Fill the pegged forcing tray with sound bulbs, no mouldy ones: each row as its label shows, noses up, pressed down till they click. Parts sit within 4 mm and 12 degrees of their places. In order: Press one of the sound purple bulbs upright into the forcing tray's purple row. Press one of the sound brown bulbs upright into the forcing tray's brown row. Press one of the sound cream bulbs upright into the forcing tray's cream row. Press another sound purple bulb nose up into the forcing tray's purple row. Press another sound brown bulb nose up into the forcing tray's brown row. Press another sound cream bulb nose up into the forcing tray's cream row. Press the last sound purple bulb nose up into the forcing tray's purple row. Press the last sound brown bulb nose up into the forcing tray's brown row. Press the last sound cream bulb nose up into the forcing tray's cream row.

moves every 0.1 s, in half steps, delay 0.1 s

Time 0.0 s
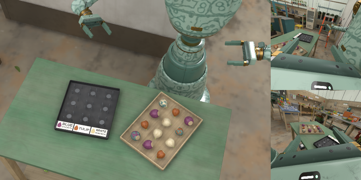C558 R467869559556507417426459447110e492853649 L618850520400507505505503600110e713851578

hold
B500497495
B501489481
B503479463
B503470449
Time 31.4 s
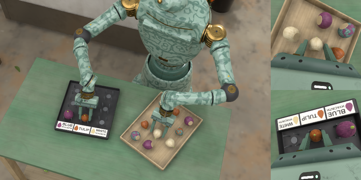C558 R448929469490582444402500519039e440887571 L540928449477587456411499545055e624882484

hold
L498500496
hold
R500534500
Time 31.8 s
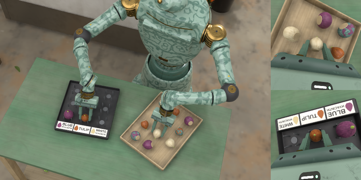C558 R448929469490582444402500519038e440887570 L540928449477587455411499545043e624882484

R500522500 L497492497
R500510500 L497482497
R500500500 L496470499
R500490500504500498511 L495460503
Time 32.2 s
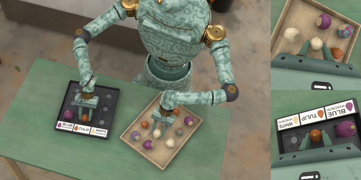C558 R448929469490583445402500519039e440887570 L540926449477587456411499545043e624881483

R500486500 L492458504
R502486501 L491462505
R500484503 L491472505
R499478502 L492482504
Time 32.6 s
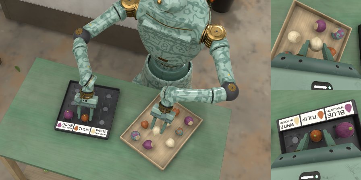C558 R448927469491584447402501519050e440885569 L538918449477587456411499545043e622877483

R500482500 L497490503
hold
hold
L500500500
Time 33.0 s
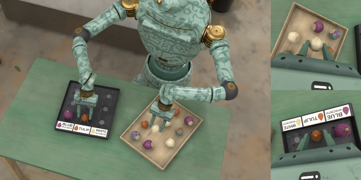C558 R448924469491584447402501519050e440883569 L537915450477587456411499545043e621875482

R500496503 L499498502
R505480507 L495486503498506506500
R514460509501500496500 L488470506495512516500
R531440510508496481500 L473462514493518528500
R545426508513494465511 L458458520493524538500
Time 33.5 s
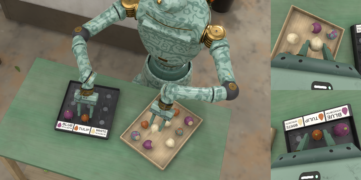C558 R449920470492584447402502519050e439881570 L536912450470584455413495549043e623876483

R559422504518494453500 L447456524490530544500
R568424499520492450500 L442458527489532548500
R575428497520492450500 L439462530488532550500
R578432496520492447500 L438464529488532550500
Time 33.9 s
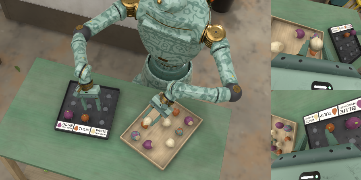C558 R463901470527588461408536516061e445871561 L523902456433563461433473569043e629887486

R580436493520492447500 L438464529489532548500
R582442492519492448500 L439466530489530548500
R582452492518492453500 L442470530489528545500
R574466491516494459500 L447474527490526541500
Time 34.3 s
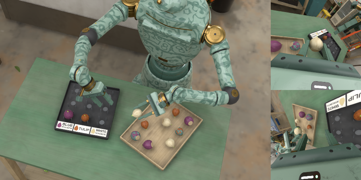C558 R479889469559577475425564518061e453867553 L511896461411536473460462583043e628896488

R559482494512496469500 L461480520493520531500
R542496496508496478500 L473486514496512520500
R523500498 L487492510497506510500
R506500499501500498500
